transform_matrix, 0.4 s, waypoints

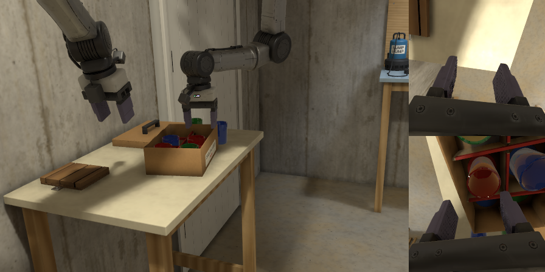R 203 -18 112, -1 0 -100, 97 24 -1, 65. L 258 297 215, 1 -31 -95, -100 -3 0, 55. Base. Camera -323 1009 426, 43 -85 -29, -90 -44 -5
right matrix: -0.236 0.972 -0.006 0.203 0.972 0.236 -0.005 -0.018 -0.003 -0.007 -1.000 0.112; gripper: 0.065
left matrix: 0.024 -1.000 0.009 0.258 -0.950 -0.026 -0.311 0.297 0.312 -0.001 -0.950 0.215; gripper: 0.055
base: 0.000 0.000 0.000

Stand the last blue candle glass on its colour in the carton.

right matrix: -0.236 0.972 -0.007 0.217 0.972 0.236 -0.006 -0.177 -0.004 -0.008 -1.000 0.100
